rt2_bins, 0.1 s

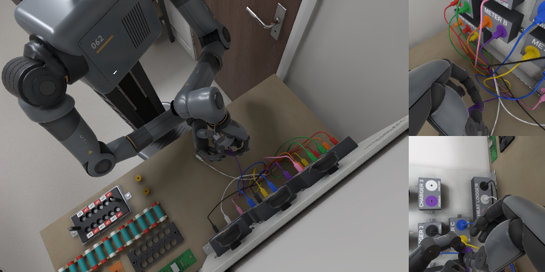R 464 -58 166, 94 7 33, 24 -81 -53, 25, tips 16 26 124, 25 67 124, 6 68 125, -13 40 67. L 498 -55 174, 10 -51 -85, -61 -71 35, 2, tips 17 -32 107, 25 -55 109, 6 -45 63, -14 -43 56. Base. Camera 587 -229 911, -25 23 -94, 82 56 -8

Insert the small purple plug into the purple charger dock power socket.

0 133 129 129 127 128 127 188 128 128 128 128 128 128 128 128 128 128 128 128 128 128 128 128 128 128 255 128 128 128 128 128 128 128 128 128 128 128 128 128 128 128
